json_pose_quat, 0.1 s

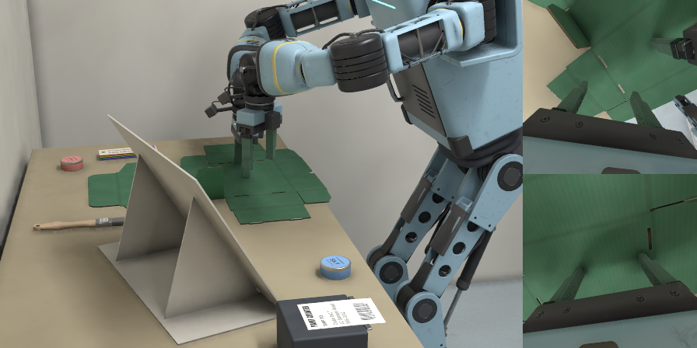R 487 -44 16, 11 0 -99, -1 -100 0, 99. L 477 132 90, 2 -1 -100, -73 -68 0, 76. Base. Camera 833 1857 671, -19 -92 -33, -98 21 -1
{"right": {"position": [0.487, -0.044, 0.016], "rotation": [0.001, 0.999, -0.004, 0.053], "gripper": 0.099}, "left": {"position": [0.477, 0.132, 0.090], "rotation": [0.003, 0.917, -0.399, 0.010], "gripper": 0.076}, "base": [0.000, 0.000, 0.000]}

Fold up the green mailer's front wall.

{"right": {"position": [0.486, -0.045, 0.004], "rotation": [0.005, 0.999, -0.002, 0.052]}, "left": {"position": [0.420, 0.127, 0.075], "rotation": [-0.033, 0.828, -0.559, 0.031], "gripper": 0.092}}
